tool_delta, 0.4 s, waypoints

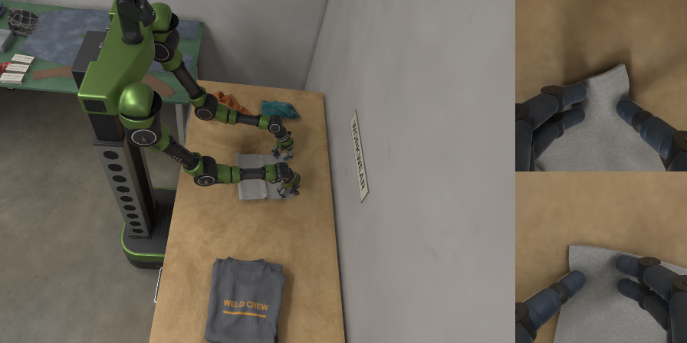R 315 1613 991, 1 100 0, -91 1 -42, 27, tips 0 -23 145, 12 21 146, -12 21 146. L 295 1613 1217, 0 100 0, 91 0 -42, 27, tips 0 22 145, 12 -21 146, -12 -21 146. Base. Camera 2432, 8 82 57, 99 -10 0

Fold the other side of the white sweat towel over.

R500506502500500500489t500506501i500494501m500494501 L500494502500500500488t500493500i500506501m500506500 B500501500
